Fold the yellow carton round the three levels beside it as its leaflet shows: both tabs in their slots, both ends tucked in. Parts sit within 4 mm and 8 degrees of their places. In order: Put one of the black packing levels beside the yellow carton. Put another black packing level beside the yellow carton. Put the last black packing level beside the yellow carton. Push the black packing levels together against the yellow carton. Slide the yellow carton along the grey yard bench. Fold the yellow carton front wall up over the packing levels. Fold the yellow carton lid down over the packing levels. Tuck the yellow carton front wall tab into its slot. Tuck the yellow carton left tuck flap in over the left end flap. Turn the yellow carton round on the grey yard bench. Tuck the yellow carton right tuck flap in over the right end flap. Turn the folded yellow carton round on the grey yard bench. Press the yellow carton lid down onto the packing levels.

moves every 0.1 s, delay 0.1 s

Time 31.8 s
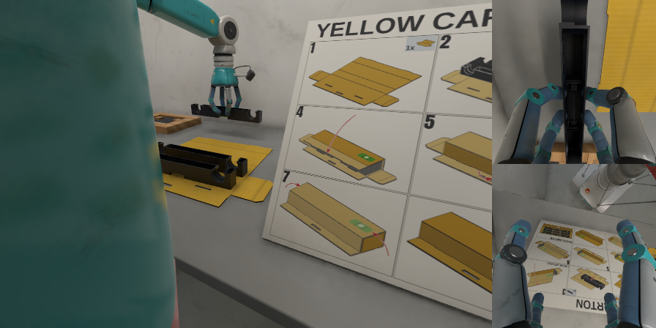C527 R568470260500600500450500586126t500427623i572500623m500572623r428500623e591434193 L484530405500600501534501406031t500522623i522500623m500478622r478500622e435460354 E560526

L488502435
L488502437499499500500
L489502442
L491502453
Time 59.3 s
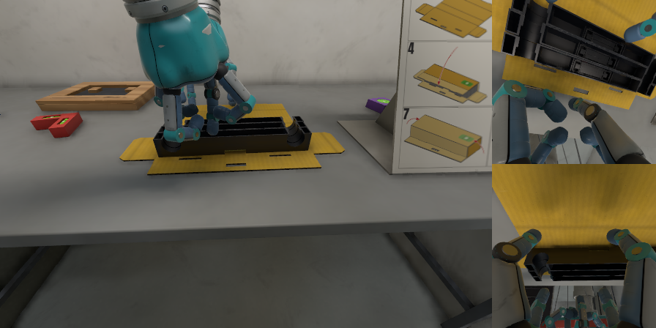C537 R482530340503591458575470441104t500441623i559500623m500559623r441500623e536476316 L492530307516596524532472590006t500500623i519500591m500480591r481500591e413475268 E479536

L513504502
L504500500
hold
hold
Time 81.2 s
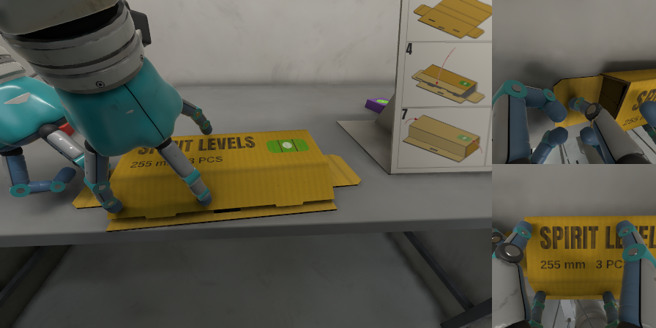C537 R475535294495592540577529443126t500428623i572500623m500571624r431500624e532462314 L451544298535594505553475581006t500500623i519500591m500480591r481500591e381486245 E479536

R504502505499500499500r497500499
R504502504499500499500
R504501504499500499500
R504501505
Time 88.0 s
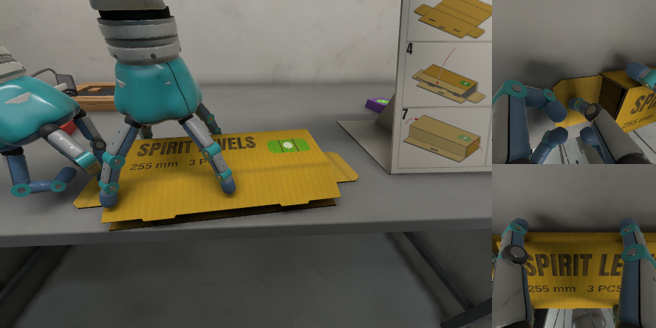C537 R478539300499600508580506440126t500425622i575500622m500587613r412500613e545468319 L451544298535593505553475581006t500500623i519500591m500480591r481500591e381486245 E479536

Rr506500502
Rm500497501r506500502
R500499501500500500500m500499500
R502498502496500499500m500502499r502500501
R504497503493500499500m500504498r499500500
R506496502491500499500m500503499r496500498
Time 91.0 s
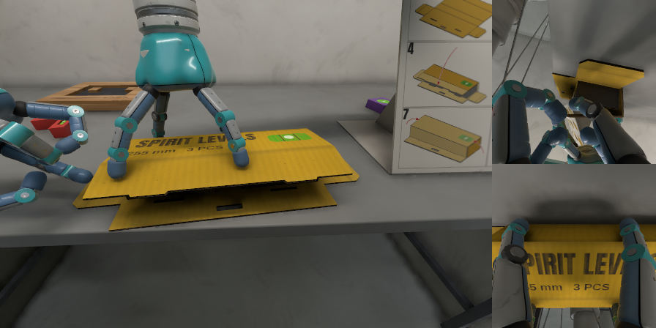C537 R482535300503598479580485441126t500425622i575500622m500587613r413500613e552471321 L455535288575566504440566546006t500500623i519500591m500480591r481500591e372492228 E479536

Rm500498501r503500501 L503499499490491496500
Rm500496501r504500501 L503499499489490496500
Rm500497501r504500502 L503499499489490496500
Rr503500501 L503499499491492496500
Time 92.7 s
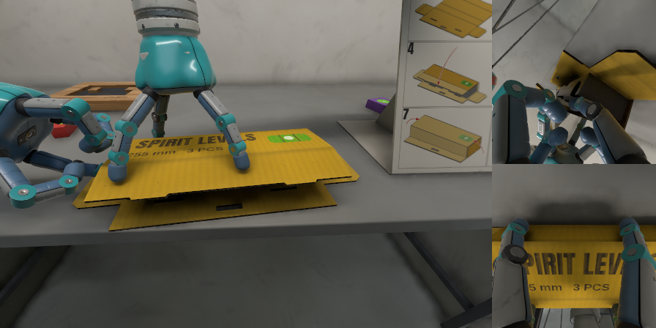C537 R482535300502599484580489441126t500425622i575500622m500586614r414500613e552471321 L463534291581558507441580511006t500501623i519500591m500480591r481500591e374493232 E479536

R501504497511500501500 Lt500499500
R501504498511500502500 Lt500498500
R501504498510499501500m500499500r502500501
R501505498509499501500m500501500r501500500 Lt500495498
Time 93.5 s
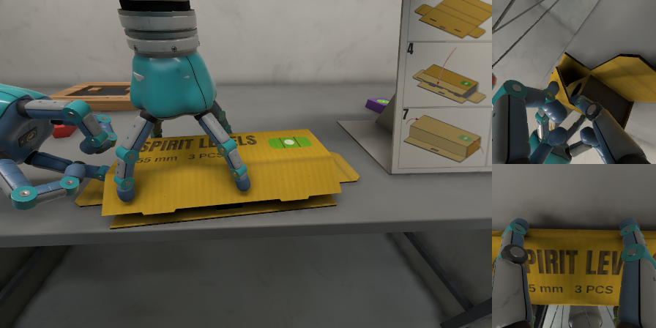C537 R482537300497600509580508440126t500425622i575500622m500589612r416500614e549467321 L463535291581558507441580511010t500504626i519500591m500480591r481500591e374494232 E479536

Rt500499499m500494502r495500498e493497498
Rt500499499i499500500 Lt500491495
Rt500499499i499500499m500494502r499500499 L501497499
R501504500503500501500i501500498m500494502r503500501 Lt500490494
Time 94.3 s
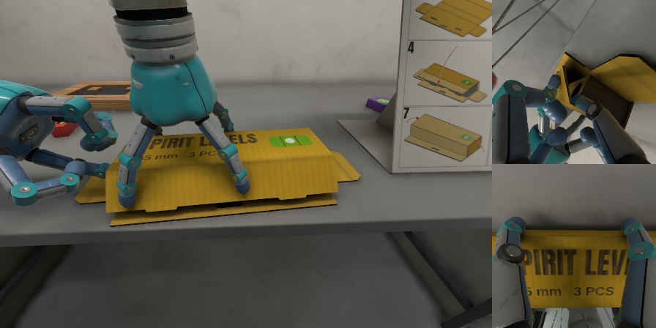C537 R482538300499599514579510439126t500422620i576500620m500586614r413500613e547464320 L463534291581558506441580511010t500504625i519500591m500480591r481500591e374493232 E479536

Rt500499499i494500504m500502499r505500502 Lt500486491
R501505501503500501500m500499500r506500502 Lt500485491
R502505500503500500500i492500504m500497501 Lt500484490
R502505500i490500504m500496502 L500496499
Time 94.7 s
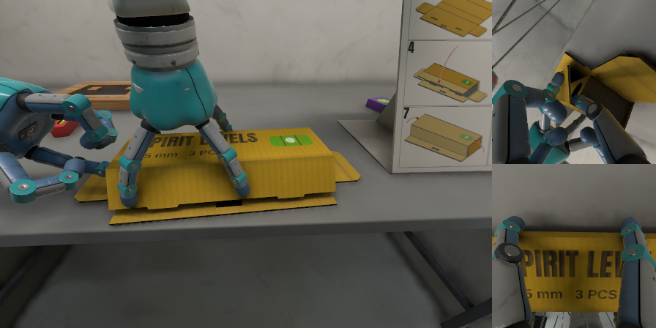C537 R482539300497598517579513440126t500422619i577500622m500588613r415500614e547464320 L464534291581558506441580512010t500504625i519500591m500480591r481500591e375493233 E479536

Lt500483489
hold
Ri499500499m500499500r497500499 Lt500483488
Ri501500498r496500498 Lt500483488
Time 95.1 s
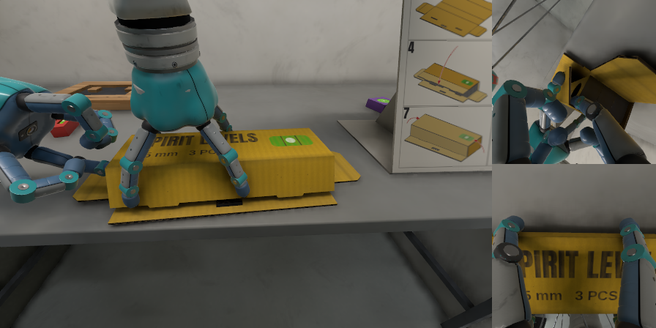C537 R482539300497598518579514441126t500421619i575500622m500587613r415500614e547464320 L464533291581558506441580512008t500503625i519500591m500480591r481500591e375493233 E479536

Rt500506503i497500501m500483509r518500509 Lt500483488
R500504502t500513507i485500506m500472512r531500513 L499497500500501500500
R499503503501502500500m500473512 L498498501
Rt500511505i485500506m500479509r523500509 L498498501500501500500
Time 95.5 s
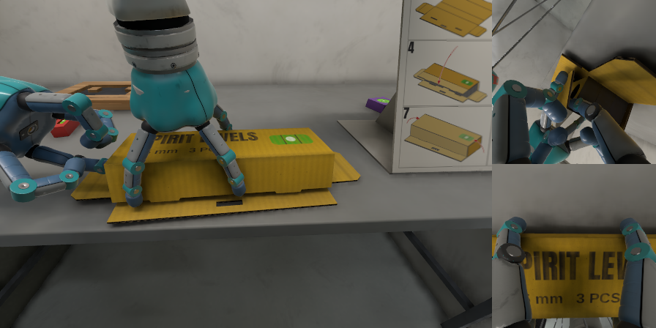C537 R482539301497598519579514440126t500425622i574500622m500578618r422500619e546464320 L464533292581558505441580512004t500498622i519500591m500480591r481500591e375493233 E479536

R501503501500501499500t500509503i485499505m501488504r514499504
R501501500499501499500t501507502i482498505m502494502r510498503 L499499499t500492494
R501501500t501507502i480498504m502494501r509498502 L499500499
R501501501498500500500t501508502i479498504m503493501r510498502 Lt500494496
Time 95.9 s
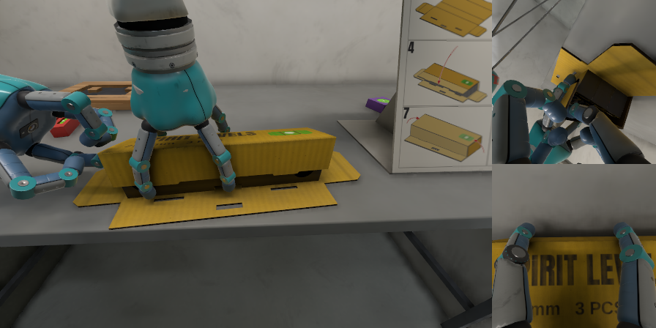C537 R482539301498598518578513439120t500433625i568500625m500566623r433500623e546465320 L463533292581558504442580513000t500490617i519500591m500480591r481500591e375493233 E479536

R501501501t501509502i479497504m503492502r512497503 L500500499t500496497
R501501501498501499500t501509502i479497504m503491502r512497503 L500501500t500498499
R501501501497501499500t501510503i477497504m504490503r514497503 Lt500500499
Rt501511502i475496503m504489502r515496503 Lt500502501
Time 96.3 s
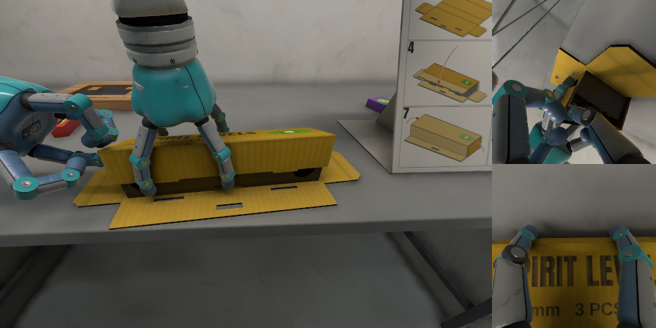C537 R481539302498599516578511439116t500435626i564500626m500565623r434500623e547465320 L463534292581558505442580512000t500488615i519500591m500480591r481500591e375494233 E479536

Rt501512502i474496503m504488502r517496503 Lt500504503
Rt501513502i472495503m504487502r518496503 Lt500505504
Rt501513503i470495503m505485503r519496503 Lt500506505
Rt501514503i468495502m505484503r520495503 Lt500507505
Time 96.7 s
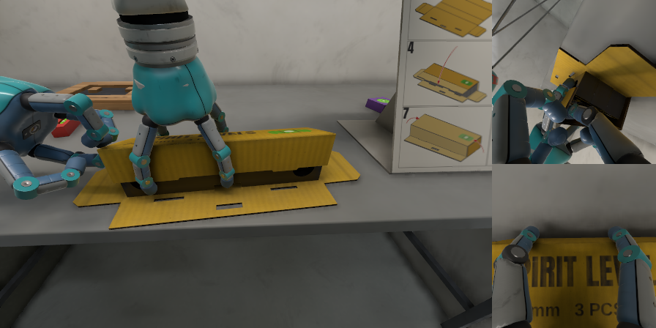C537 R481538302498599515578511439113t500437626i562500626m500564624r435500623e547465320 L463534292581558505442580512000t500490617i519500591m500480591r481500591e375494234 E479536

Rt501516503i467495502m505483503r521495503 L500500499t500506504
Rt501517502i465494501m506482502r522495502 L500500499t500507504
Rt501518502i463494500m506481502r523494502 Lt500507504
Rt501519502i461494500m506480502r524494502 Lt500508504
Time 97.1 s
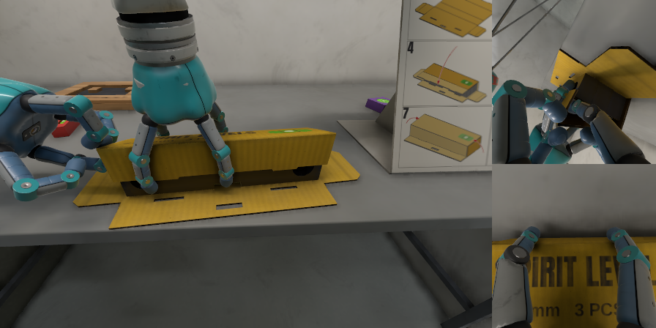C537 R481538302498599515578511439110t500439626i560500626m500562624r437500623e547465320 L463534292581558504442580512003t500497622i519500591m500480591r481500591e375494233 E479536

Rt501514502i470497502m503485502r519497503 Lt500507503
R501502499498500499500t500504501i491498502m502495501r506499501
R501501498497499499500t500499500i501500500m500501500r499500500 L498499500t500503501
R501501497t500498500i501500500m500502500r498500500 L488499497502502502500t500502501
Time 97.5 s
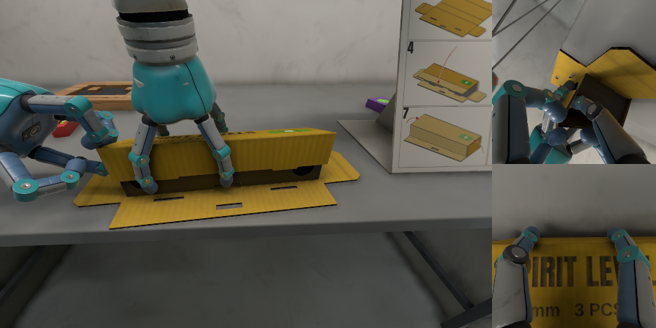C537 R481538302498599515579510439113t500437626i562500626m500563624r436500623e547465320 L463534292581558504442580512009t500503625i519500591m500480591r481500591e375494233 E479536

R501500496498499499500i499500501m500502501r498500501 L479497495505503505500
Rt500501501r500500501 L480491494509506508500t500496498
R501500497499499500500i496500502 L486486496512509509500
R501500498499499500500t500503502i494500503 L493482499515511510500t500496498
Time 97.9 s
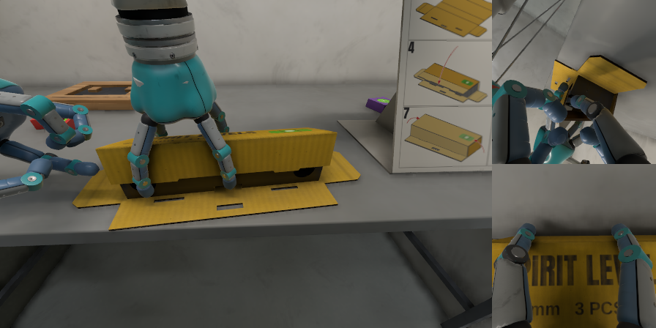C537 R482538301498599513579509439121t500433625i567500625m500568624r432500623e547465320 L455532290576565505436573524008t500503624i519500591m500480591r481500591e372490230 E479536

Rt500504502m500497501 L498479500516512510500
Rt500505502i492500503r503500501 L503479500515513509500
Rt500500499i498500500m500495501r508500502 L508481501514512509500
Rt500504500i491500501m500487503r515500503 L519487502511510508500
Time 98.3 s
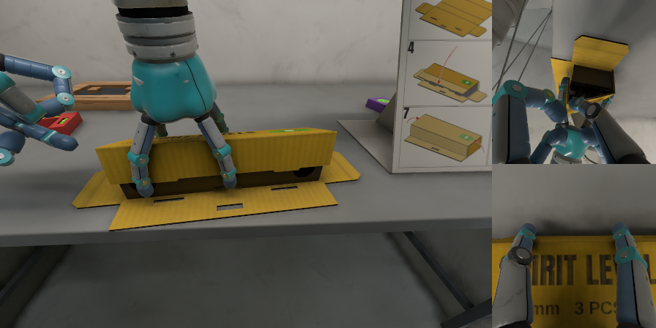C537 R482538301498599513579509440121t500433626i567500626m500568624r432500623e547465320 L455525291567574508434555551006t500500623i519500591m500480591r481500591e371483231 E479536

Rt500509501i483500502m500480503r522500503 L527495503507508507500
Rt500508502i485500503m500484503r517500503 L522503502504505504500
Rt500503501i492500502m500494502r509500502 L511509500502502502500
Rt501500500i497500501m501500500r503500501 L504512498
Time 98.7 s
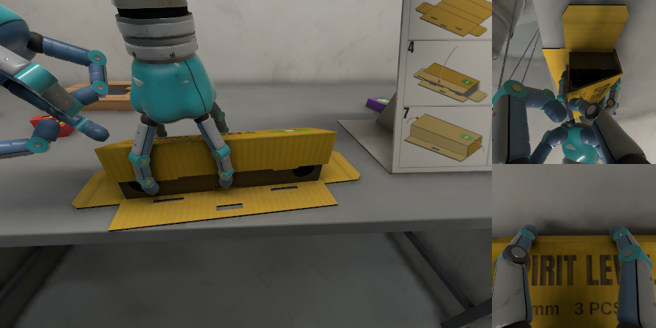C537 R482538301498599513579509440112t500435626i564500626m500561625r439500624e547465320 L463524292562578509435544562006t500500623i519500591m500480591r481500591e375480239 E479536

Rt500499500i499499501m501502500r499499501 L502512498
Rt500499500i500499500m501504499r498499500 L501514497
Rt500499500i500499500m501503499r499499500 L502515496
Rt500499500i500499500m501502500r501499500 L502510498t500505503
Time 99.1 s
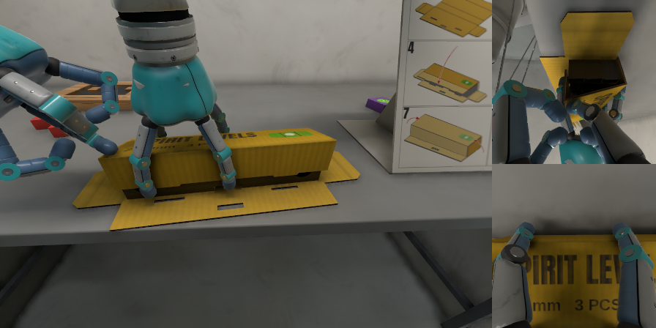C537 R482538301498599513580510440122t500431625i568500625m500566624r434500624e547465320 L464529291561578509435543563001t500496620i519500591m500480591r481500591e376482240 E479536

Rt500501500i499498500m501499500r502499500 L501504499t500506504
Rt501504501i495498501m502495501r505498501
Rt501508502i490498503m502489502r511498502 Lt500507505
Rt500505501i493499502m501493502r508499502 Lt500509505
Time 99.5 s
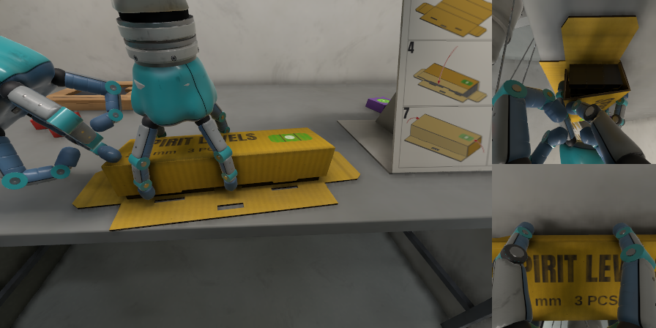C537 R482538301498599513580509440123t500431624i567500625m500567623r432500623e547465320 L464530291561578509435543563001t500495620i519500591m500480591r481500591e376483239 E479536

Rt500500501i499500501m500499501r502500501 L502501497t500510506
Rt500497500i502500500m500502500r498500500 L502502496500499500500
Ri502500500m500503500r497500500 L502504497t500511506
L501505499t500510505
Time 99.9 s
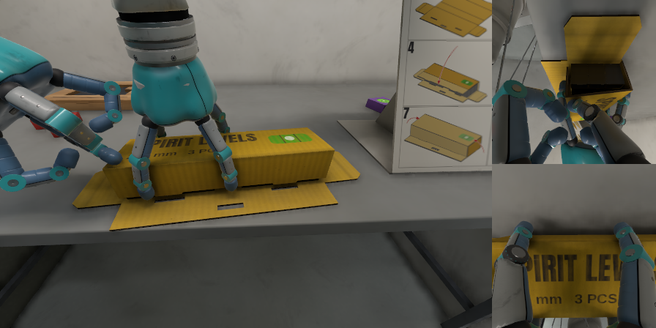C537 R482538301498599513580509440126t500429624i569500624m500569623r431500623e547465320 L464531291561578510435543562004t500499623i519500591m500480591r481500591e376483239 E479536

L501505500t500509504
Rt500501500 L500506500
L500507499
Ri498500500m500498501r503500501 L501508499
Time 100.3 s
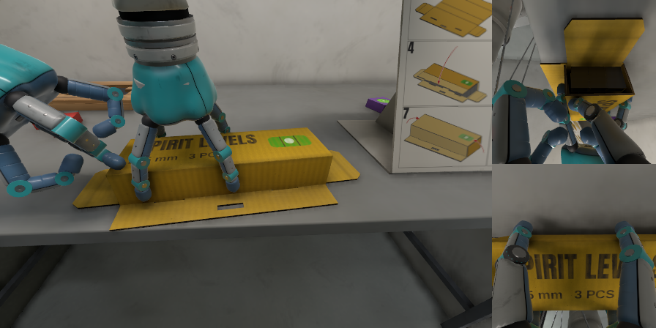C537 R482538301498599513580509440126t500429624i570500624m500572623r428500622e547465320 L464532291562578510435543562005t500499623i519500591m500480591r481500591e376484239 E479536

Rm500497501 L501506498
Rr503500501
Rr503500501 Lt500511505
Ri499500501m500497501r504500501
Rt500493497i507500498m500506497r494500497 Lt500512506
Rt500488493i513500494m500512494r488500494
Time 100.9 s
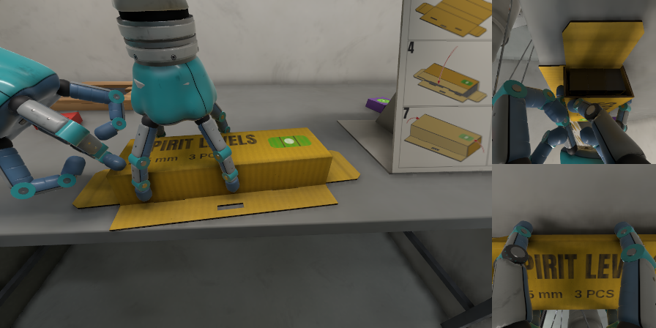C537 R482538301498599512580509440126t500429624i570500624m500571623r429500622e547465320 L464533291562578510435543562004t500498622i519500591m500480591r481500591e376485239 E479536

Rt500486492i517500491m500515492r483500491 Lt500512506
Rt500496498i508500496m500505498r494500498 Lt500513506
Rt500502502i499500500m500498501r502500502
Rt500505503i495500503m500495503r506500504
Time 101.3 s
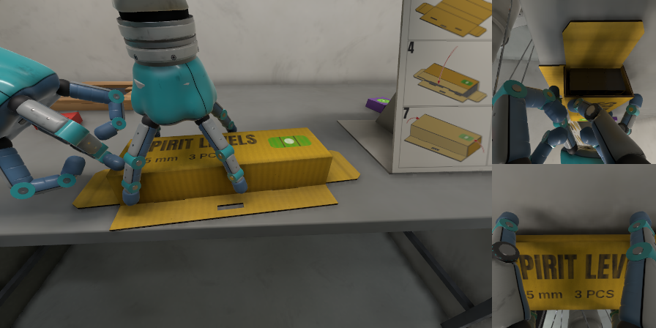C537 R482538301499599512580508440126t500417618i585500617m500583617r416500616e547465320 L464533291562578510435543562004t500498622i519500591m500480591r481500591e376485239 E479536

Ri496500502m500497502 Lt500513507
Ri498500501 Lt500514507
hold
Lt500515507
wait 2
L498496498t500516507
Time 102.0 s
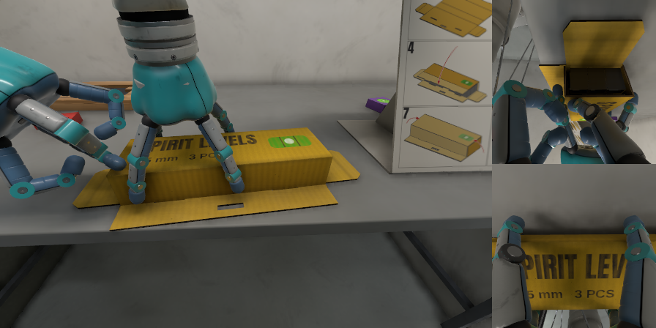C537 R482538301499599512580508440126t500421620i579500620m500579620r421500620e547465320 L464532291562578510435543562004t500499623i519500591m500480591r481500591e376485239 E479536

R502499500 L495487499500503501500
R507499500499500500500 L489487503506509503500t500514505
R514500501498500500500 L486491505511517505500t500504501
R518500501497500500500 L485495506515522506500t500491496
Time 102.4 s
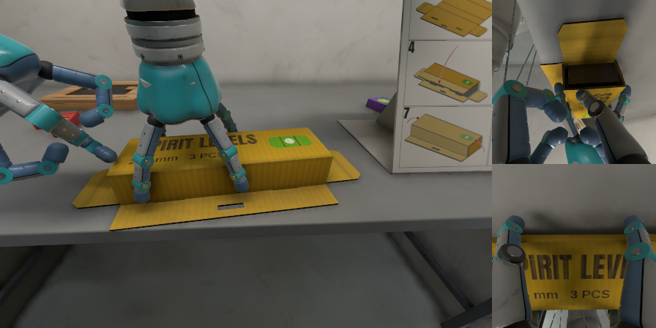C537 R484539301499599511580508440126t500421620i579500620m500579620r421500620e549465320 L461529291560579509440538571020t500514629i519500591m500480591r481500591e376482238 E479536

R519500502497499499500 L484497507517524506500t500488495
R517500502497499499500 L482499506517525506500t500489495
R515500501 L479500505516525507500
R509500500499500500500 L473506503513520508500
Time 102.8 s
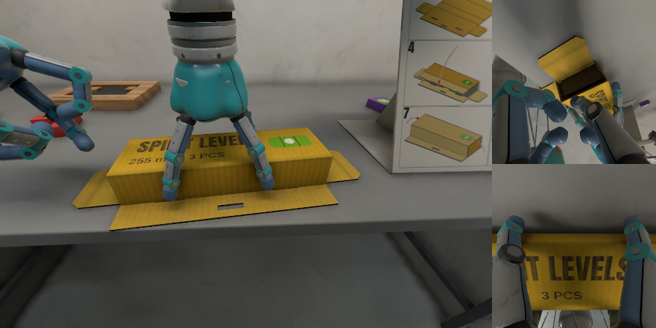C537 R491539302499600507580505440126t500421620i579500620m500579620r421500620e557465322 L453528294555583507468513594008t500502624i519500591m500480591r481500591e375481238 E479536

L467511500509514508500
L468512497504508507500
R500498499 L476510496501503506500e495495492
L488506497
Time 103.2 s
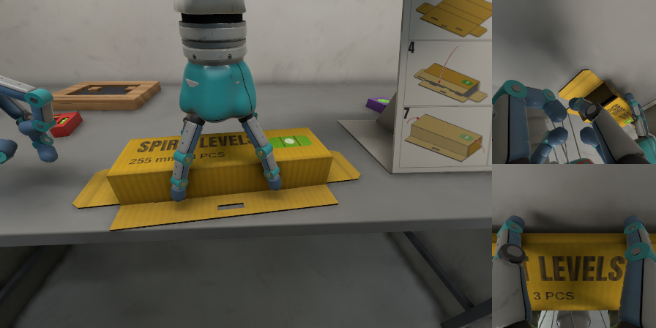C537 R493539302499600506580504440126t500421620i579500620m500579620r421500620e559466322 L440533294547588507486500599006t500500623i519500591m500480591r481500591e372481233 E479536

hold
hold
L500498500
L500498499i493500502
hold
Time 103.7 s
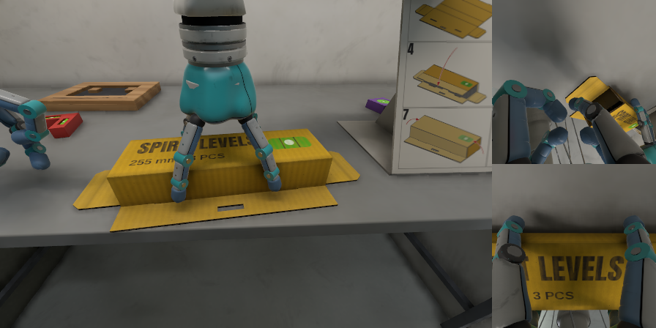C537 R493540302499600506580504440126t500421620i579500620m500579620r421500620e559466322 L438535294545589507486500599006t500500623i519500591m500480591r481500591e371480232 E479536

Li493500502
Li493500502
Li495500503
Li497500504
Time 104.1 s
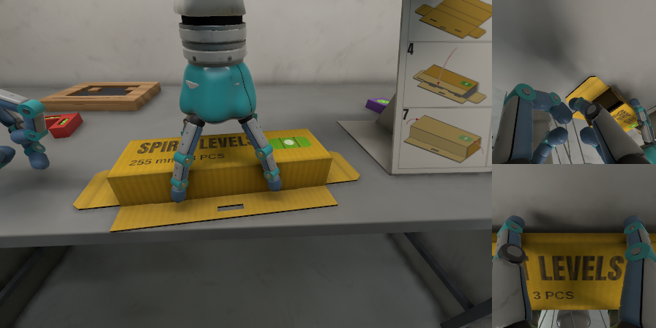C537 R493540302499600506580504440126t500421620i579500620m500579620r421500620e559466322 L438535294545589507486500599006t500500623i511500594m500480591r481500591e371480232 E479536

Li500500505
Li501500505
Li502500505
Li502500505
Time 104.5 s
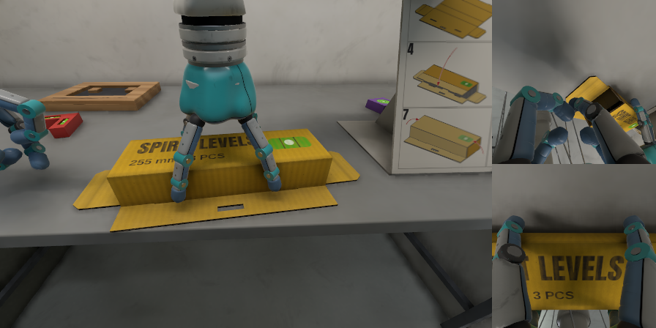C537 R493540302499600506580504440126t500421620i579500620m500579620r421500620e559466322 L438535294545589507486500599006t500500623i509500600m500480591r481500591e371480232 E479536

Li502500505
Li502500505
Li502500505
Rt500510503i489500503m500489503r511500503 Li502500505
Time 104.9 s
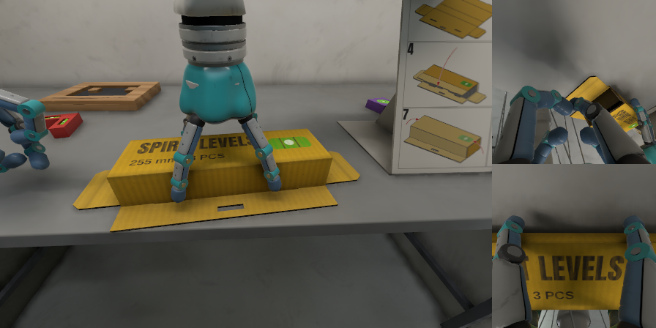C537 R493540302499600506580504440126t500421620i579500620m500579620r421500620e559466322 L438535294545589507486500599006t500500623i512500606m500480591r481500591e371480232 E479536

Rt500511503m500488503r512500503 Li503500505
Ri491500502m500490502r511500502 Li503500505
Rt500499501i500500501m500495501r508500501 Li504500504
Rt500505503i489500504m500487504r512500504 Li504500504
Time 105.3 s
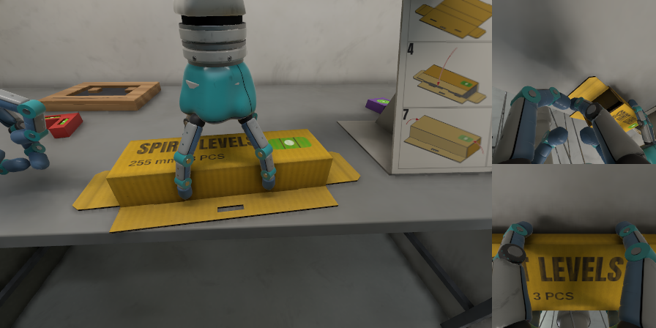C537 R493540302499600506580504440126t500430623i570500623m500570622r431500622e559466322 L438535294545589507486500599006t500500623i515500613m500480591r481500591e371480232 E479536

Rt500521505i467500504m500468504r531500504 Li504500504
Rt500537504i447500499m500450499r549500499 Li504500504
Rt500538503i447500497m500445496r555500496 Li504500504
Ri451500497m500444495r555500495 Li504500504
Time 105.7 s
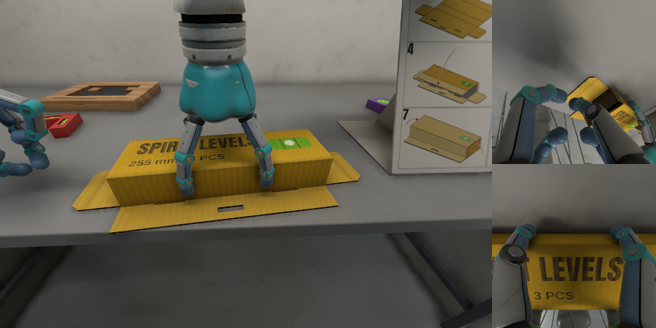C537 R493539302499600506580504440119t500435624i563500624m500567623r433500623e559466322 L438535294545589507486500599006t500500623i521500618m500480591r481500591e371480232 E479536

Li504500503
Rm500445496 Li504500503
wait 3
R501498499m499445495 L501500500
R501490500m498445495 L502507500
R500480500m498445495 L504514500499500501500
